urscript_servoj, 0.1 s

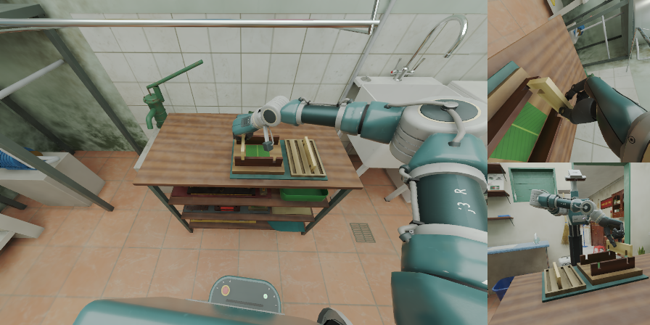R joints 96 25 -111 86 99 -28 -45, 629 66 133, 48 1 -88, -5 100 -1, 0, tips 22 37 125, 23 59 124, 5 34 76, -9 33 68, -19 34 61. Torso joints 679. Base. Camera 130 6 594, 62 7 -78, 12 -99 0
servoj([1.6827, 0.4297, -1.9293, 1.4930, 1.7352, -0.4901, -0.7927])
rq_move(255)
set_thumb([0.022, 0.037, 0.125])
set_index([0.023, 0.059, 0.124])
set_middle([0.005, 0.034, 0.076])
set_ring([-0.009, 0.033, 0.068])
set_little([-0.019, 0.034, 0.061])
set_torso([0.679])
set_base([0.000, 0.000, 0.0000])

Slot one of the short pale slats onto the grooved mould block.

servoj([1.6847, 0.4256, -1.9384, 1.4959, 1.7208, -0.4842, -0.7729])
rq_move(254)
set_thumb([0.023, 0.050, 0.121])
set_index([0.022, 0.048, 0.119])
